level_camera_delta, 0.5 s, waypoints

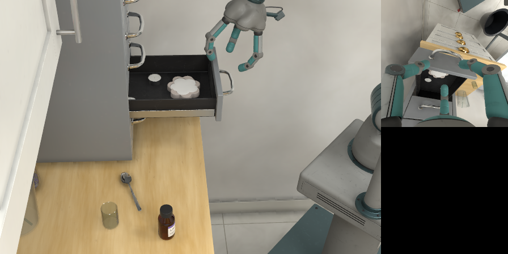R 124 841 1232, -29 96 -5, -16 -10 -98, 81, tips 0 -51 179, 43 25 179, -43 25 179. Camera 1092, 1 67 74, 100 -2 0

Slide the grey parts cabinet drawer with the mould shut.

R589558508496507526501t500500500i500500500m500500500
